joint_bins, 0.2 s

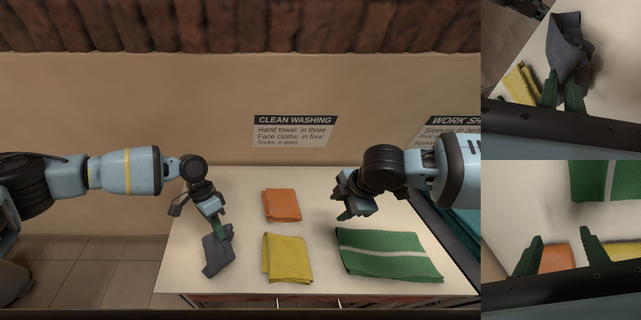R joints 121 57 -124 120 77 -63 -25, 430 -286 939, 17 0 -99, -99 0 -17, 55. L joints 95 29 -103 94 115 -69 1, 371 59 896, -46 -32 -83, 68 48 -56, 11. Torso joints 484. Base. Head 0 44. Camera 139 0 1410, 72 0 -69, 0 -100 0

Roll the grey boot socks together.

127 128 128 127 128 128 128 126 115 125 131 93 152 113 93 15 128 128 128 128 128 128
